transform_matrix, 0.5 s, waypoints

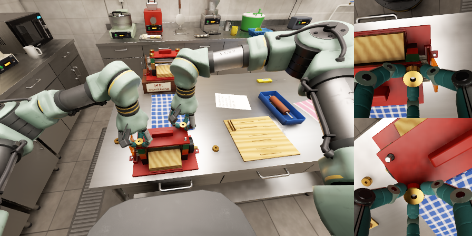R 477 -81 159, 0 1 -100, 88 48 0, 23, tips 0 -19 146, 18 10 146, -17 10 146. L 418 87 158, 0 0 -100, -42 91 0, 24, tips 0 20 146, 17 -10 146, -17 -10 146. Base. Head -7 45. Camera 108 -10 570, 70 -9 -71, -12 -99 0
right matrix: -0.475 0.880 0.001 0.477 0.880 0.475 0.006 -0.081 0.005 0.003 -1.000 0.159; gripper: 0.023; thumb: 0.000 -0.019 0.146; index: 0.018 0.010 0.146; middle: -0.017 0.010 0.146
left matrix: -0.909 -0.417 -0.005 0.418 -0.417 0.909 -0.002 0.087 0.005 0.000 -1.000 0.158; gripper: 0.024; thumb: 0.000 0.020 0.146; index: 0.017 -0.010 0.146; middle: -0.017 -0.010 0.146
base: 0.000 0.000 0.000
head: -0.121 0.778

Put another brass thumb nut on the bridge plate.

right matrix: 0.537 0.843 0.003 0.477 0.843 -0.537 0.002 -0.081 0.004 0.002 -1.000 0.157; gripper: 0.009; thumb: 0.000 -0.008 0.141; index: 0.003 0.002 0.138; middle: -0.002 0.002 0.138
left matrix: -0.806 0.592 -0.004 0.417 0.592 0.806 0.004 0.087 0.006 0.001 -1.000 0.157; gripper: 0.009; thumb: 0.000 0.009 0.141; index: 0.002 -0.004 0.139; middle: -0.003 -0.002 0.139
head: -0.111 0.778
